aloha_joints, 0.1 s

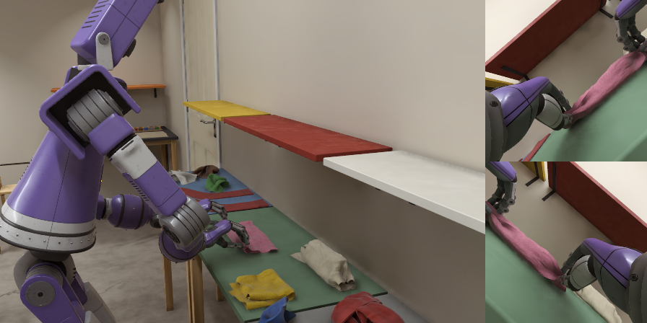R joints 55 14 -107 81 -56 -84 110, 449 40 33, 79 1 -61, 59 19 78, 2, tips 16 40 123, 21 57 125, 4 58 125, -13 55 122. L joints -1 9 7 91 -31 21 32, 448 254 32, 79 0 -61, -60 19 -78, 4, tips 16 -40 123, 21 -58 125, 4 -60 125, -13 -57 122. Torso joints 491. Base. Camera 17 -1287 605, 31 93 -22, 95 -32 -2
[-0.020, 0.163, 0.131, 1.586, -0.542, 0.365, 0.558, 0.04, 0.016, -0.040, 0.123, 0.021, -0.058, 0.125, 0.004, -0.060, 0.125, -0.013, -0.057, 0.122, 0.954, 0.239, -1.869, 1.418, -0.983, -1.466, 1.913, 0.03, 0.016, 0.040, 0.123, 0.021, 0.057, 0.125, 0.004, 0.058, 0.125, -0.013, 0.055, 0.122, 0.491, 0.000, 0.000, 0.000]

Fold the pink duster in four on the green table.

[-0.027, 0.163, 0.132, 1.593, -0.541, 0.365, 0.558, 0.52, 0.015, -0.012, 0.124, 0.021, -0.080, 0.125, 0.004, -0.079, 0.125, -0.013, -0.079, 0.122, 0.952, 0.240, -1.870, 1.424, -0.984, -1.470, 1.909, 0.46, 0.015, 0.015, 0.125, 0.021, 0.077, 0.126, 0.004, 0.074, 0.125, -0.013, 0.077, 0.122, 0.491, 0.000, 0.000, 0.000]
